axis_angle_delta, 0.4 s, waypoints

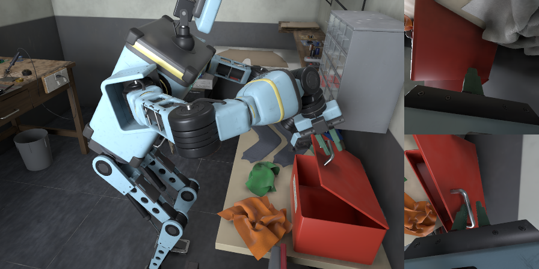R 622 -273 253, 54 1 -84, 84 0 54, 21. L 649 -97 107, 50 -83 -25, 85 52 1, 0. Base. Camera 430 -1013 672, -19 85 -49, 97 22 0

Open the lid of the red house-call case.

right position: 0.0 0.0 0.0; rotation: 0.03 -0.85 0.53 0.1; gripper: 2.1
left position: 0.2 -1.5 -0.2; rotation: -0.99 -0.04 -0.13 0.4; gripper: 0.0
base: 0.0 0.0 0.0
